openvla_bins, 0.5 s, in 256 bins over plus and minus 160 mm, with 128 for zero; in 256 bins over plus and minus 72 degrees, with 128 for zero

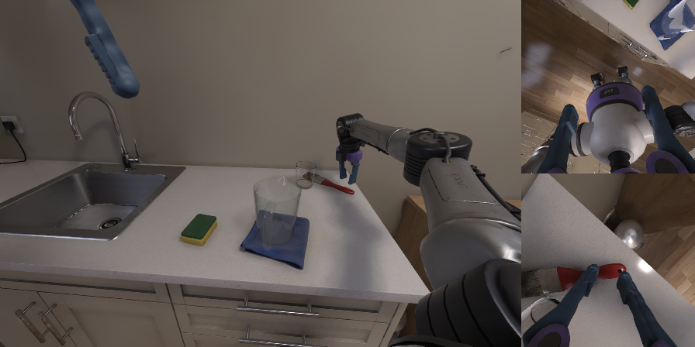R 336 16 796, 17 85 49, 36 41 -84, 31. L -147 -54 121, 0 90 44, 76 -28 58, 100. Camera 421, 0 -90 -44

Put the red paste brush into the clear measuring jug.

120 120 129 132 191 196 114 128 128 128 128 128 128 255
